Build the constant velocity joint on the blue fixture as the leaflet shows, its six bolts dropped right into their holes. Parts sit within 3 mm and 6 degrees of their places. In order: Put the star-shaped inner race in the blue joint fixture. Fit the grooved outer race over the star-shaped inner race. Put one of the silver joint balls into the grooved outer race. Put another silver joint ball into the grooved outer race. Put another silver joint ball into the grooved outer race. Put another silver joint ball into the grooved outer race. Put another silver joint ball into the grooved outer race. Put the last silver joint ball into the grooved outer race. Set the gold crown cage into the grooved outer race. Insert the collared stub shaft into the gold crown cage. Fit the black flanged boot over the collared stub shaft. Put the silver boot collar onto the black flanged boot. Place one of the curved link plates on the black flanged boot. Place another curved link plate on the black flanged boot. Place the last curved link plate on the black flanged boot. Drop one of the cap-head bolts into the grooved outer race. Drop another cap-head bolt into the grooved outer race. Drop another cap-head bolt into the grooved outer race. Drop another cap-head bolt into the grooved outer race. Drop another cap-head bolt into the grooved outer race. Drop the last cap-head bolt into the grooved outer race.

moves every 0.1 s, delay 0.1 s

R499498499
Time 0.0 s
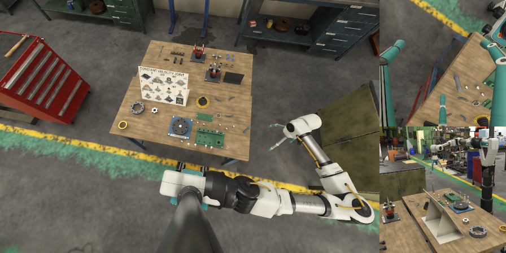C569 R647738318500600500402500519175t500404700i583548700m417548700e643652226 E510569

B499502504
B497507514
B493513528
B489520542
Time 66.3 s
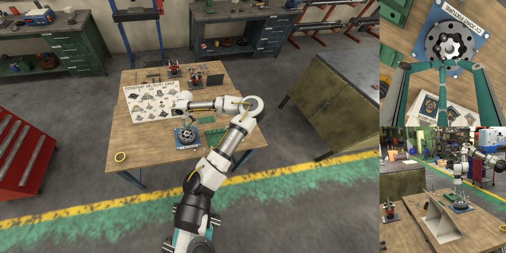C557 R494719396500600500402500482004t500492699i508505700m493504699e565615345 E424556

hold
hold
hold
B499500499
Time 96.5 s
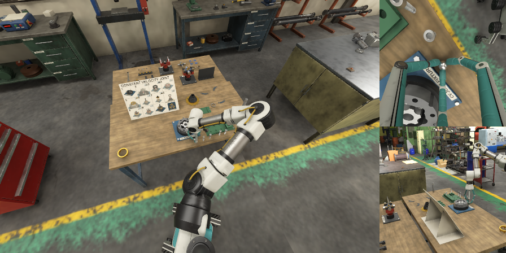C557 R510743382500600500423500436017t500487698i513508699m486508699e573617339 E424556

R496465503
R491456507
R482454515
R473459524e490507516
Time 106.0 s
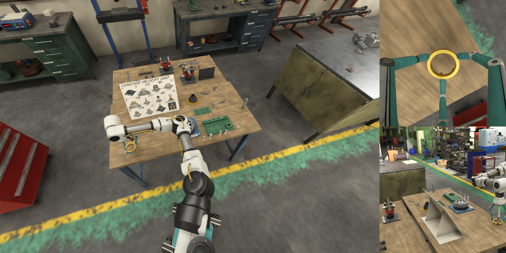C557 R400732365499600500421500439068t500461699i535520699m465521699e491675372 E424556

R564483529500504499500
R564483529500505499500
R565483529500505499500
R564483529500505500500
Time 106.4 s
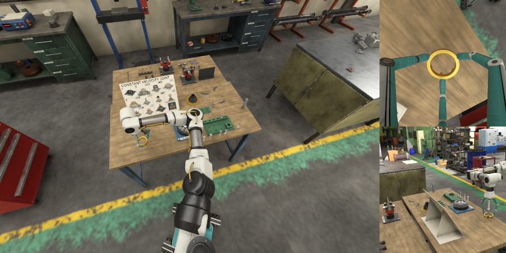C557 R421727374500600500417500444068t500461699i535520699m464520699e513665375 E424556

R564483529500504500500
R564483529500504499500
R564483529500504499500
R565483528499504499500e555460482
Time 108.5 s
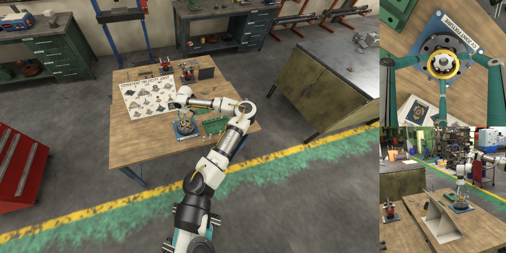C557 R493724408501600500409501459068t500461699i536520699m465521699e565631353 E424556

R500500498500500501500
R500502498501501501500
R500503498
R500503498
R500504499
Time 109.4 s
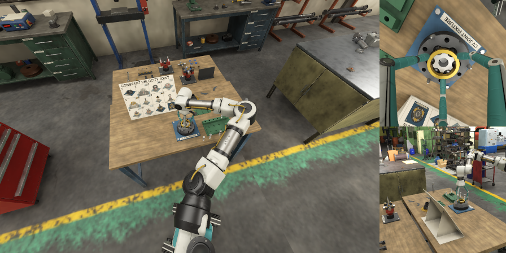C557 R493727408500600500408500460068t500461699i536520699m465521699e564631353 E424556

R500504498
hold
hold
R500498499
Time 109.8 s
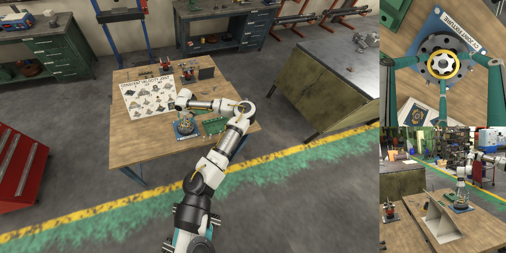C557 R493728408500600500408500460068t500461699i536520699m465521699e564631353 E424556

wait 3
R501498498
hold
Rt500508499i487494498m512493498
Rt500503500i496498500m504497500
Rt500499500i501500500m500501500
R500499499t500499500i501500500m499501500
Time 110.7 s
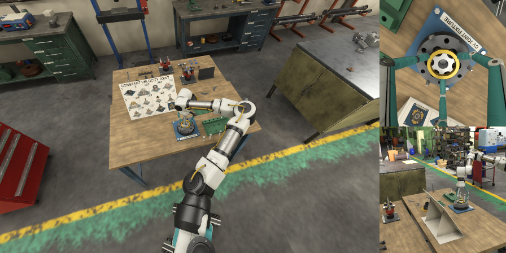C557 R493728408500600500408500460070t500460699i536521699m463521700e564631353 E424556

Rt500498500i502501500m499501500
Rt500496500i503502500m498501500
Rt500493500i506504500m495503500
Rt500492500i508505500m493504500
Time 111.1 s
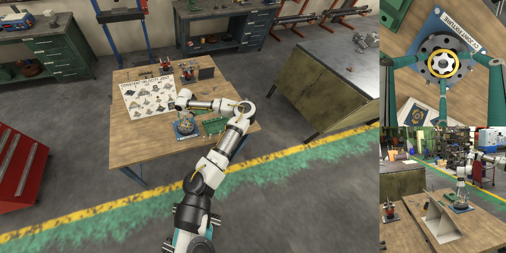C557 R493728408500600500408500460077t500455699i540523699m461523699e564631353 E424556

Ri508505500m494503500
Rm495502500
Ri503502500m498501500
Rm499500500
Ri500500501
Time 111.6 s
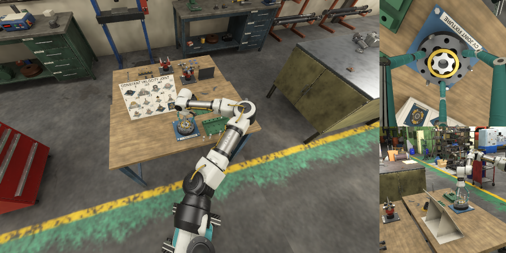C557 R493728408500600500408500460090t500450699i546526699m456525699e564631353 E424556

Ri499500500
Ri499499500
Ri498499500m501499500
hold
Ri498499500
Ri498499500m501500500
Ri497498500
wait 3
R500491499
R500482499
R500470499
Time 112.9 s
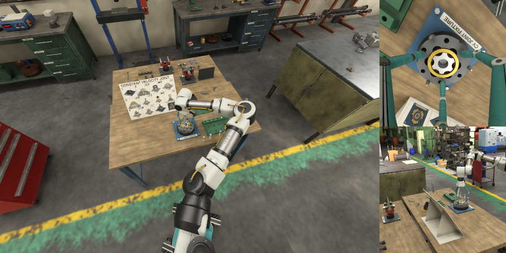C557 R493726408500600500408500460088t500450699i543525699m456525699e565631353 E424556

R500463499
R501464499
R501470498
R500480498
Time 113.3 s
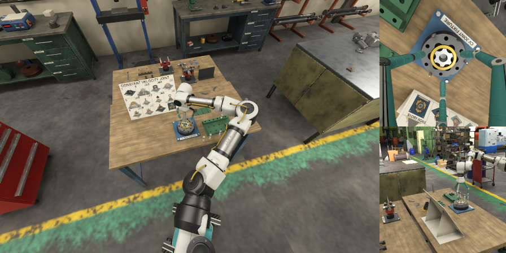C557 R493716409500600500408500460088t500450699i543525699m456525699e566629352 E424556

hold
R500495499
hold
hold
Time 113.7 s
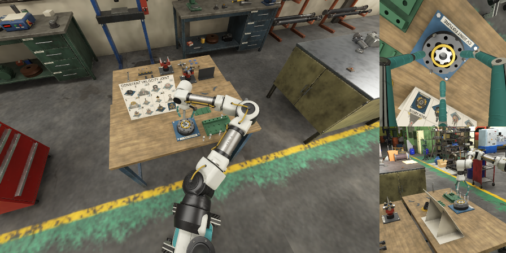C557 R493713409500600500408500460088t500450699i543525699m456525699e566629351 E424556

hold
B495495500
B487487500
B477478501
B469469501
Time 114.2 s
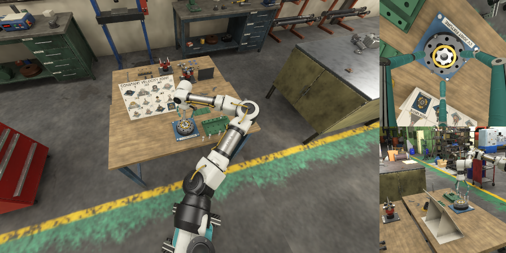C556 R494713410501600501408501460088t500450699i543525699m456525699e569629355 E424556

B462462502
B458458502
B455457501
B455457501
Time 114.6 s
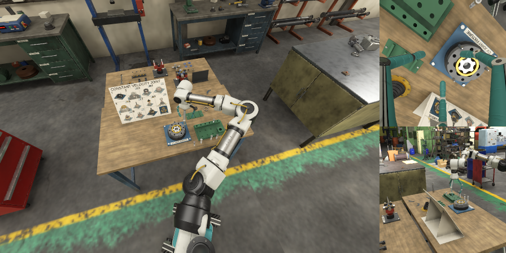C556 R494714411500600500408500460088t500450699i543525699m456525699e569629355 E424556

B457459501
B460463501
B466468501
R499496496500500500500 B474475501
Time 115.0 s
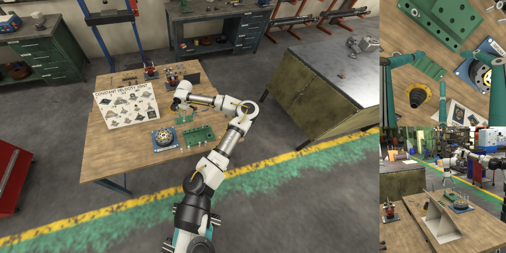C557 R493714408500600500408500460088t500450699i543525699m456525699e567629351 E424556

B483483501
B492492500
hold
hold
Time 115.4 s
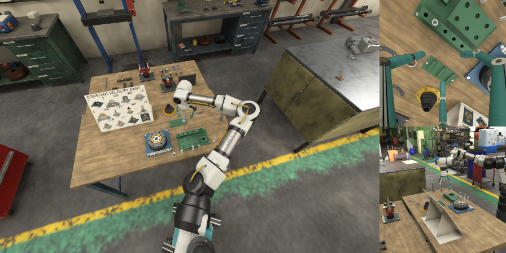C557 R492713406500600500408500460088t500450699i543525699m456525699e565628348 E424556

hold
hold
hold
hold
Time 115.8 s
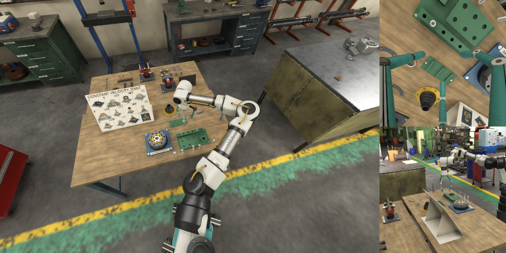C556 R493713408500600500408500460088t500450699i543525699m456525699e566629352 E424556

hold
hold
hold
R509493501
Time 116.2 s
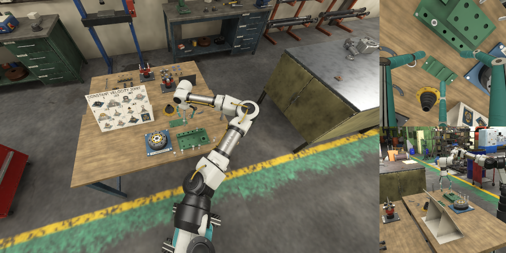C557 R493713409500600500408500460088t500450699i543525699m456525699e566629351 E424556

R519489504t500503500i498499500m502499500
R537487509t500509500i493496500m507496500
R552489513t500512500i490494500m510494500
R562492517t500512500i490494500m510494500
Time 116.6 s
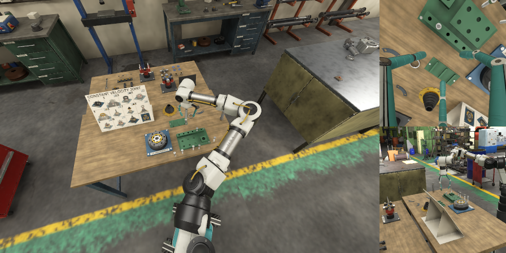C557 R500711411500600500408500460076t500457699i539522699m461523699e570627347 E424556

R568494519t500512500i490494500m510494500
R570495519t500501500i498499500m502499500
R571495519t500510498i486492497m514492497
R571495519t500502500i498499500m502499500
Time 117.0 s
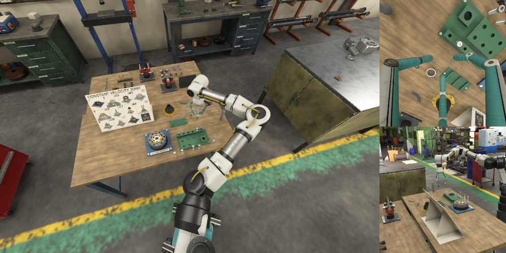C557 R521709417500600500408500460055t500467699i529517699m470517699e576626340 E424556

R570496519t500500501i499500500m501500500
R570496519t500512497i485491496m515491496
R570496519t500501501i500500501m501499501
R569497519t500497501m496502502
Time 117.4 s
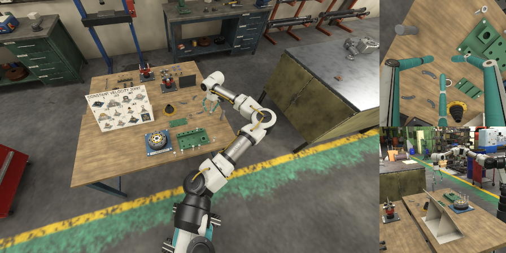C557 R544708423499600500408499460027t500478697i516509697m483510697e580627337 E424556

R565499517
R552504513
R536508509
R520508505
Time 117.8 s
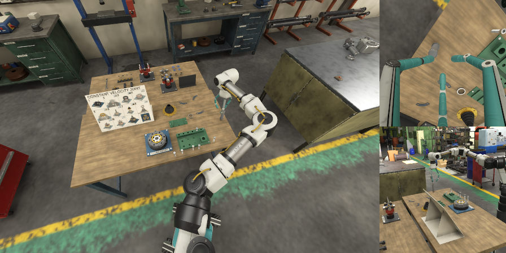C557 R564709429499600500408499460045t500471699i525514700m475514700e580630337 E424556

hold
R503501500
hold
hold
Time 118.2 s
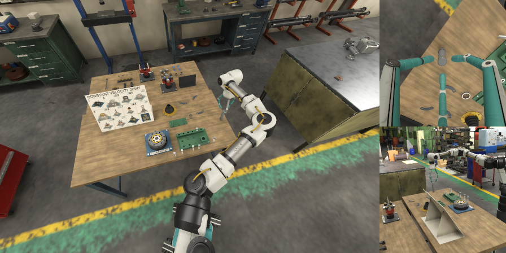C557 R567710430500600500408500460045t500471699i525514700m475514700e580630337 E424556

hold
hold
hold
R498498499
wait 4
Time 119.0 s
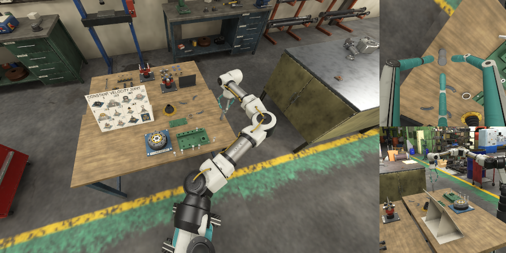C557 R567710430500600500408500460045t500471699i525514700m475514700e580630337 E424556

R499507500
R499515501
R499524501
R500528501
R499527500
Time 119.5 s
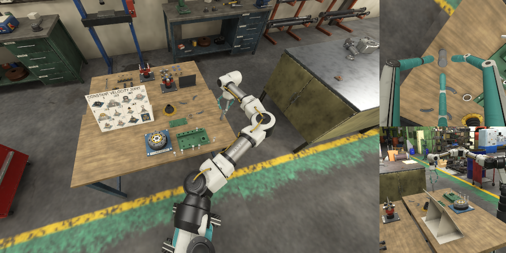C557 R567716430500600500408500460045t500471699i525514700m475514700e580633338 E424556

R499523499
R499514499
hold
hold
